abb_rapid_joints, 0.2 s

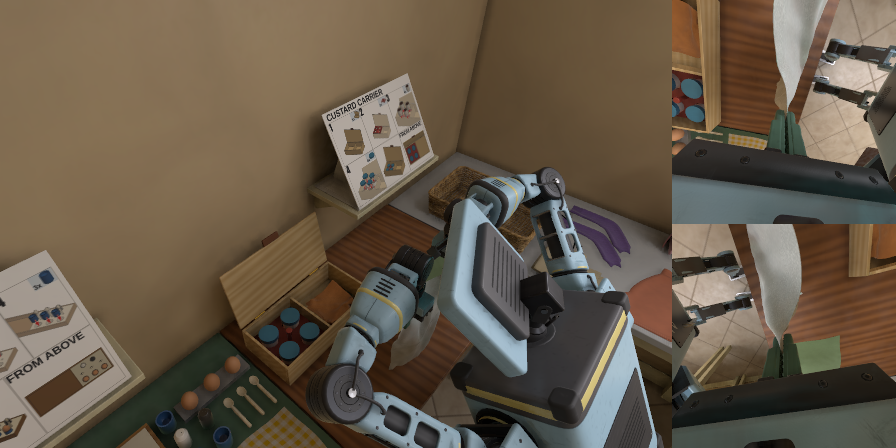R joints 163 34 -96 114 -52 93 168, 382 -118 281, 0 0 -100, 100 1 0, 2. L joints 155 31 -87 112 125 -95 -6, 381 91 282, 0 -4 -100, -100 -1 0, 2. Torso joints 336. Base. Camera 82 678 1141, 51 -57 -65, -74 -67 0
T_ROB_R: MoveAbsJ [162.6,34.1,-95.6,113.7,-52.4,92.6,168.5], vmax, fine, tool0;
T_ROB_R: g_MoveTo 1.8;
T_ROB_L: MoveAbsJ [155.5,31.1,-87.2,112.3,124.6,-94.6,-5.5], vmax, fine, tool0;
T_ROB_L: g_MoveTo 1.8;
Set_torso [336.2];
Set_base [0.0,0.0,0.0];

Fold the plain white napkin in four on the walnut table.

T_ROB_R: g_MoveTo 0.2;
T_ROB_L: g_MoveTo 0.4;
Set_base [-0.2,-0.1,0.0];
